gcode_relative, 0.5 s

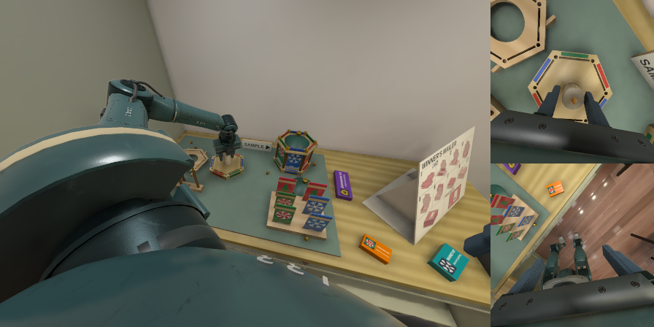R 330 -125 398, 0 0 -100, 0 -100 0, 110. L 410 557 75, 7 26 -96, 95 -31 -1, 46. Base. Head 48 44. Camera 84 61 594, 48 54 -69, 74 -67 0

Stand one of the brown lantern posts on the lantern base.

T2 G91 G1 X-25.1 Y-3.0 Z79.7 A-2.0 B0.4 C3.5 S30.2
